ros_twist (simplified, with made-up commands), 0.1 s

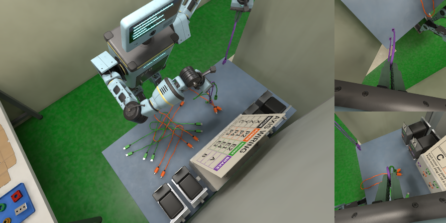R 497 103 376, 11 63 -76, 99 -17 0, 5. L 303 520 423, -2 3 -100, -82 -58 0, 5. Base. Camera 807 -381 1198, -37 23 -90, 64 76 -7

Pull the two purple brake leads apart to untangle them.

right_twist: {linear: {x: 0.000, y: 0.000, z: 0.000}, angular: {x: 0.00, y: 0.00, z: 0.00}}
right_gripper: {position: 0.000}
left_twist: {linear: {x: 0.000, y: 0.000, z: 0.000}, angular: {x: 0.00, y: 0.00, z: 0.00}}
left_gripper: {position: 0.000}
cmd_vel: {linear: {x: 0.000, y: 0.000}, angular: {z: 0.00}}
